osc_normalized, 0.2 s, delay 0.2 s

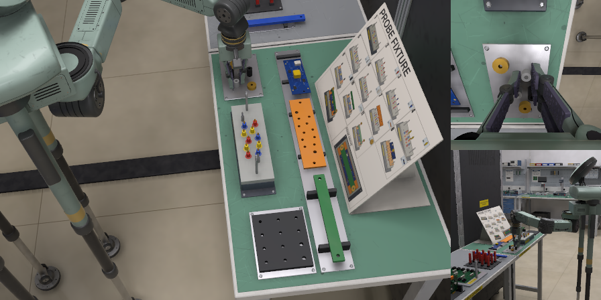R 643 -11 833, 0 0 -100, -93 37 0, 18. Camera 201 -952 1918, 23 55 -81, 89 -45 -6

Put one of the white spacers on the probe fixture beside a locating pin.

[0.001, -0.003, 0.065, 0.000, 0.000, 0.000, 1.00]
